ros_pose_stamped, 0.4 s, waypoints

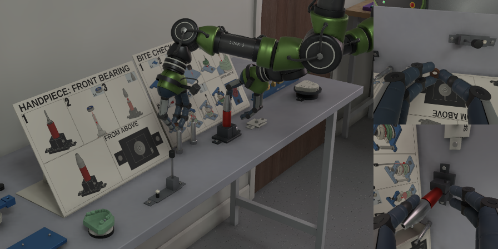R 429 125 98, 46 8 -89, -88 -13 -46, 47, tips 0 -35 146, 12 30 146, -12 29 146. L 416 427 156, 0 -7 -100, -1 100 -7, 3, tips 0 13 144, 12 -10 146, -12 -5 146. Base. Camera -583 1527 817, 60 -69 -41, -76 -65 -1
right_pose: {position: {x: 0.4287, y: 0.1246, z: 0.0976}, orientation: {x: -0.737, y: 0.632, z: -0.153, w: 0.184}}
right_gripper: {position: 0.0472}
right_thumb: {thumb_x: 0.0000, thumb_y: -0.0348, thumb_z: 0.1463}
right_index: {index_x: 0.0115, index_y: 0.0297, index_z: 0.1462}
right_middle: {middle_x: -0.0115, middle_y: 0.0294, middle_z: 0.1463}
left_pose: {position: {x: 0.4160, y: 0.4274, z: 0.1556}, orientation: {x: 0.006, y: -0.999, z: 0.036, w: 0.002}}
left_gripper: {position: 0.0031}
left_thumb: {thumb_x: 0.0000, thumb_y: 0.0126, thumb_z: 0.1444}
left_index: {index_x: 0.0115, index_y: -0.0102, index_z: 0.1461}
left_middle: {middle_x: -0.0115, middle_y: -0.0052, middle_z: 0.1458}
base: {forward: 0.0000, left: 0.0000, turn_left: 0.000}

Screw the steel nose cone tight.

right_pose: {position: {x: 0.4173, y: 0.1550, z: 0.0985}, orientation: {x: -0.738, y: 0.631, z: -0.153, w: 0.185}}
right_gripper: {position: 0.0402}
right_thumb: {thumb_x: 0.0000, thumb_y: -0.0276, thumb_z: 0.1446}
right_index: {index_x: 0.0115, index_y: 0.0294, index_z: 0.1462}
right_middle: {middle_x: -0.0115, middle_y: 0.0291, middle_z: 0.1463}
left_pose: {position: {x: 0.4145, y: 0.4259, z: 0.1568}, orientation: {x: 0.006, y: -0.999, z: 0.035, w: 0.001}}
left_gripper: {position: 0.0000}
left_thumb: {thumb_x: 0.0000, thumb_y: 0.0043, thumb_z: 0.1413}
left_index: {index_x: 0.0115, index_y: 0.0026, index_z: 0.1406}
left_middle: {middle_x: -0.0115, middle_y: -0.0046, middle_z: 0.1456}
base: {forward: -0.0003, left: -0.0005, turn_left: 0.000}
